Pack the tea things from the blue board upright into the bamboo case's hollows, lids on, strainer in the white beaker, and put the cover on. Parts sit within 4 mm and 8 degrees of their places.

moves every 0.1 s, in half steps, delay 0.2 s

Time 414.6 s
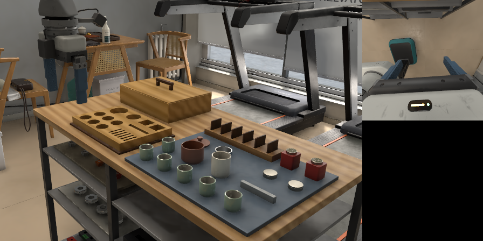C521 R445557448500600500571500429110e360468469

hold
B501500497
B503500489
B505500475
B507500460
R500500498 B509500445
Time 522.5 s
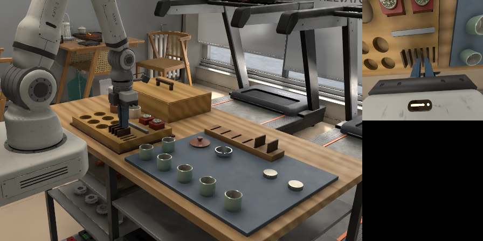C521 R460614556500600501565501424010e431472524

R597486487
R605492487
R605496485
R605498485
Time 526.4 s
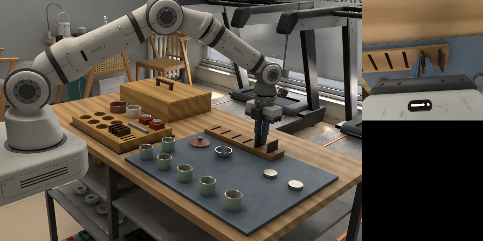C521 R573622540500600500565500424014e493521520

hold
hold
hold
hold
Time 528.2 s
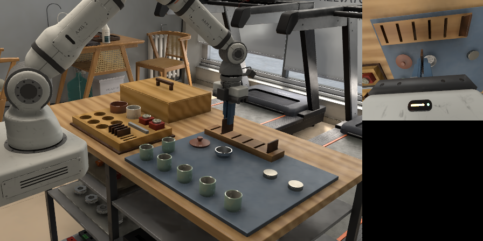C521 R538607544501600500565500424005e470492520

R394500511
R397498512
R397498512
R396500510
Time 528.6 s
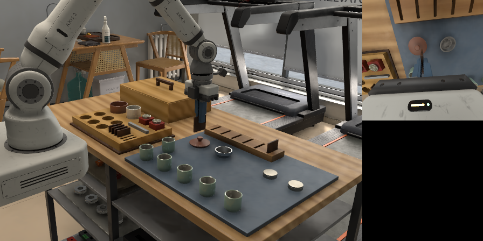C521 R518607547501600500565500424005e457483521

R396500510
R396500510
R395502513
R397504512
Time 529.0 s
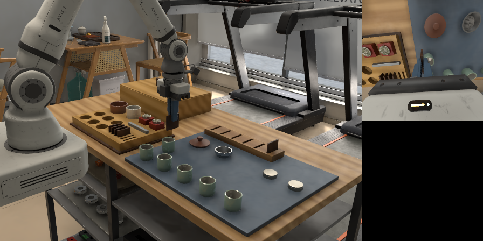C521 R495607549501600500565500424005e445476520

R399506512
R400512510
R406518509
R430524508
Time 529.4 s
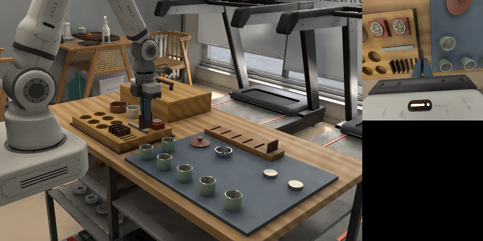C521 R470610552501600500565500424005e434472521

R458528505
R482524503
R494516501
R500508500
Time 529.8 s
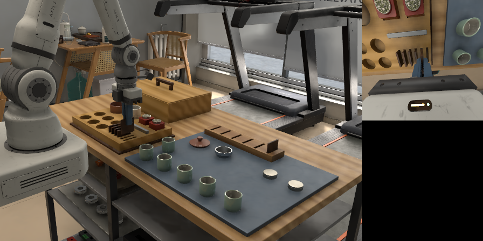C521 R462615553500600500565500424005e433473524

hold
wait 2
R500500500
R500502500
R500506500
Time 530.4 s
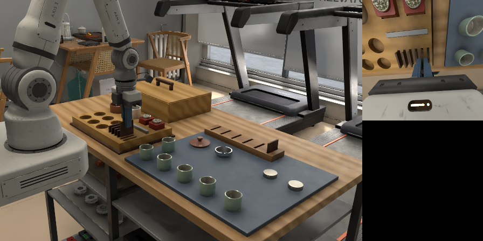C521 R462616553500600500565500424005e434473525

R500508500
R500510500
R500510500
R500510500
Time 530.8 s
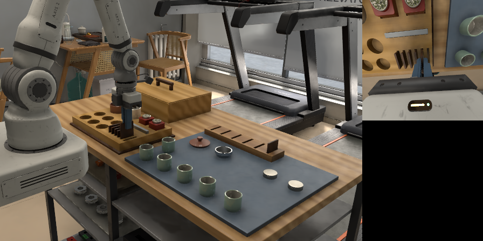C521 R462617553500600500565500424005e435474526

R500510500
R500510500
R500510500
R500510500
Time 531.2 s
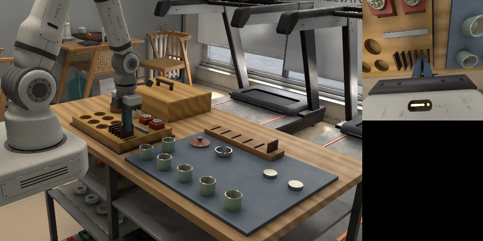C521 R462620553500600500565500424005e437475528

R500510500
R500510500
R500510500
R500508500
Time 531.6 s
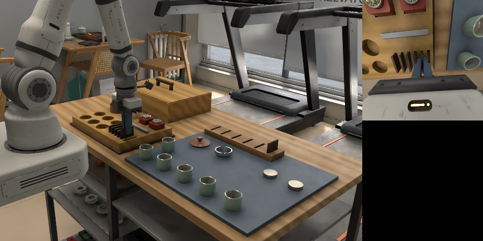C521 R462622553500600500565500424005e439477530

R500510500
R500508498
R500506500
hold
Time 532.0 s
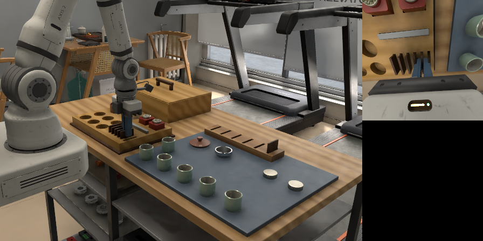C521 R462624553500600500565500424005e440478532

R500502500
hold
hold
hold
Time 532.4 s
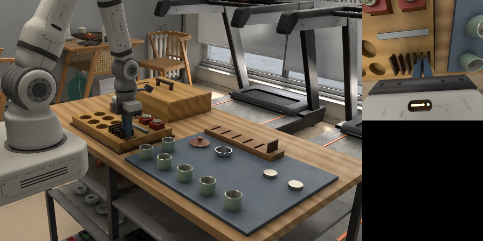C521 R462624553500600500565500424005e440478532

R500502500500498500510
R500502500500498500505
hold
hold
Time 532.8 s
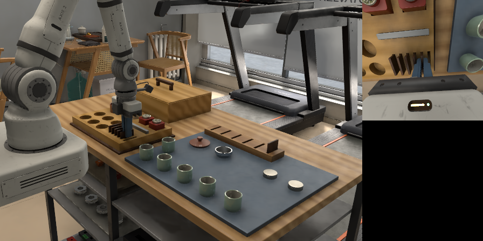C521 R462624553500600500566500425011e440478532

hold
hold
hold
hold
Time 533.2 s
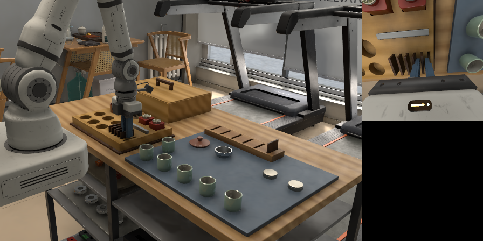C521 R462625553500600500566500425010e441478532

hold
hold
hold
hold
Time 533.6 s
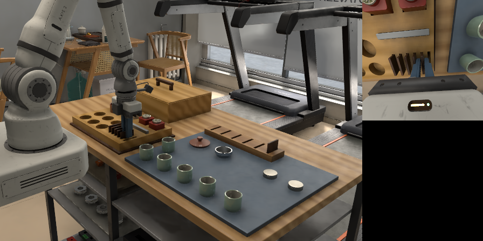C521 R462625553500600500566500425010e441478532

hold
hold
hold
R500482500
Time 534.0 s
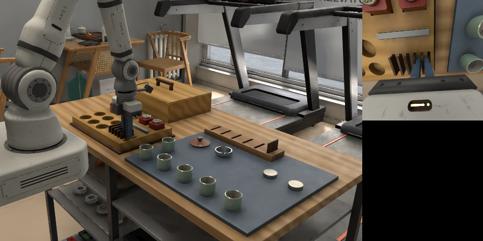C521 R462625553500600500566500425010e441478532

R500464500
R500448500
R502442500
R514452498
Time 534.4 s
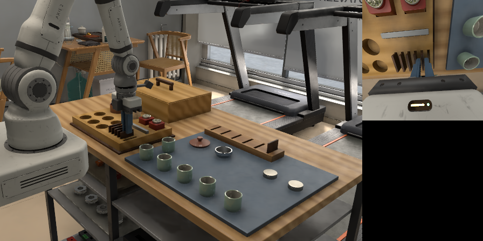C521 R462616553500600501566500425010e435474527

R532468494
R559482489
R585488485500500500512
R598492480
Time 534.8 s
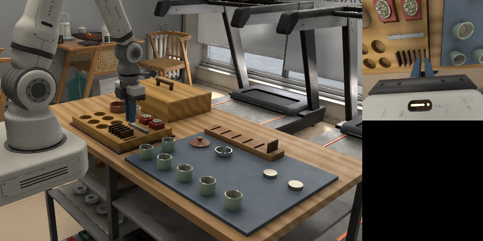C521 R472610551500600501566501425010e433472521

R602496482
R604498481
R604500481
R604500479
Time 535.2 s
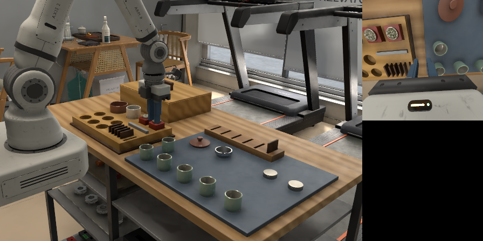C521 R491609548500600501566501425022e444475520

R604500481
R604500481
R604500481
R604500481
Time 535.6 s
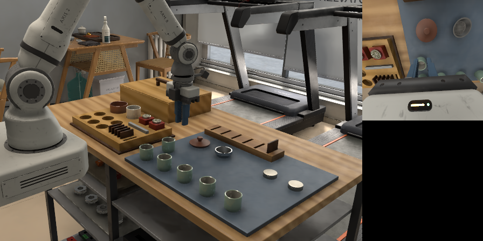C521 R517609543500600501566501425022e456482519

R604500481
R604500481
R602500482
R602500480
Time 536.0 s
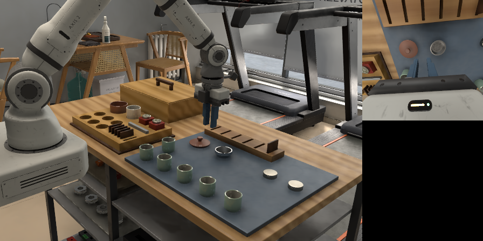C521 R539609539500600501566501425022e469490518

R604500479
R604502481
R602504482
R600508482
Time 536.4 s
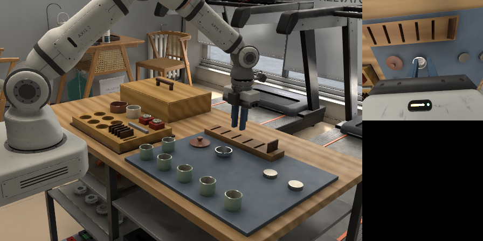C521 R559609535500600501566501425022e482503516

R595512483
R573520487
R547522492
R524514496
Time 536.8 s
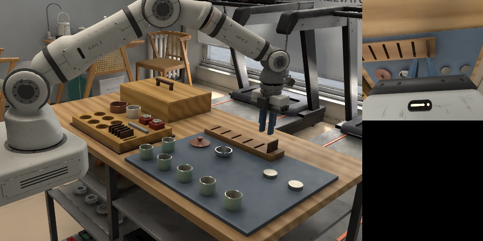C521 R578612531499600500566501425022e493520515

R508506499
hold
R498500500
hold
hold
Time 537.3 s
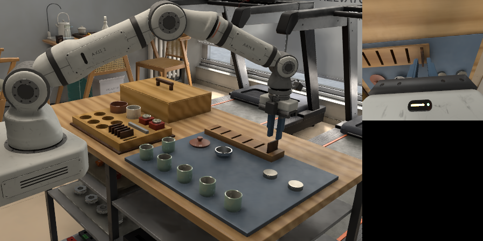C521 R581614531500600500566500425022e495524515

R500508500500502500500
R500520500498502500492
R500532500
R498536500500500500500
R498528500
